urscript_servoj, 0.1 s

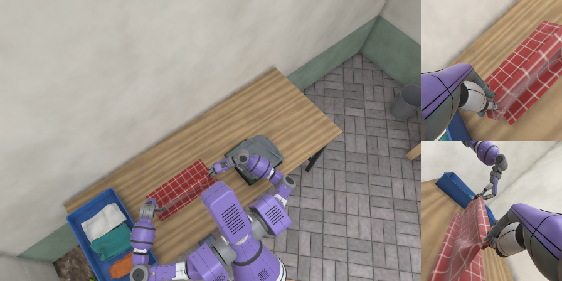R joints 43 47 -13 110 101 -59 -63, 476 -142 171, 32 44 -84, 13 86 50, 0, tips 14 58 117, 23 55 126, 5 60 128, -13 48 122. L joints 95 64 -68 110 75 -73 29, 494 240 173, -24 0 -97, -93 29 23, 0, tips 15 -48 124, 22 -54 127, 3 -46 125, -13 -47 122. Torso joints 426. Base. Camera -80 186 1983, 37 -22 -90, -60 -80 -5
servoj([0.7431, 0.8270, -0.2310, 1.9249, 1.7644, -1.0364, -1.0982]) # right
rq_move(255) # right
set_thumb([0.014, 0.058, 0.117]) # right
set_index([0.023, 0.055, 0.126]) # right
set_middle([0.005, 0.060, 0.128]) # right
set_ring([-0.013, 0.048, 0.122]) # right
servoj([1.6564, 1.1134, -1.1781, 1.9115, 1.3025, -1.2787, 0.5034]) # left
rq_move(255) # left
set_thumb([0.015, -0.048, 0.124]) # left
set_index([0.022, -0.054, 0.127]) # left
set_middle([0.003, -0.046, 0.125]) # left
set_ring([-0.013, -0.047, 0.122]) # left
set_torso([0.426])
set_base([0.000, 0.000, 0.0000])

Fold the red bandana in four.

servoj([0.6540, 0.8613, -0.1796, 2.0080, 1.7733, -0.9941, -1.0641]) # right
set_thumb([0.019, 0.077, 0.105]) # right
set_index([0.020, 0.032, 0.114]) # right
set_middle([0.005, 0.043, 0.119]) # right
set_ring([-0.013, 0.049, 0.122]) # right
servoj([1.6432, 1.1622, -1.1673, 1.9907, 1.3102, -1.2840, 0.5366]) # left
set_thumb([0.021, -0.087, 0.101]) # left
set_index([0.018, -0.024, 0.112]) # left
set_middle([0.006, -0.035, 0.119]) # left
